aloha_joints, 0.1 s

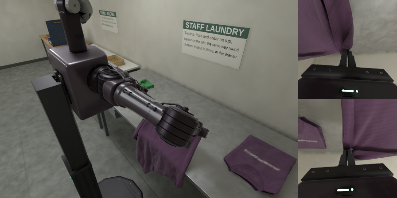R joints 81 88 -123 110 -4 -12 82, 492 -372 1006, 68 18 -71, -25 97 0, 3. L joints 74 50 -112 112 -11 -34 92, 514 78 1006, 60 -37 -71, 52 86 0, 4. Torso joints 901. Base. Camera -168 -750 1693, 52 66 -54, 77 -64 -4
[1.283, 0.873, -1.954, 1.951, -0.186, -0.598, 1.605, 0.03, 1.418, 1.538, -2.139, 1.927, -0.078, -0.202, 1.437, 0.03, 0.901, 0.000, 0.000, 0.000]

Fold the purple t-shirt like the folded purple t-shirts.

[1.283, 0.873, -1.954, 1.952, -0.186, -0.601, 1.608, 0.00, 1.417, 1.538, -2.140, 1.928, -0.077, -0.205, 1.438, 0.00, 0.901, 0.048, -0.001, 0.001]
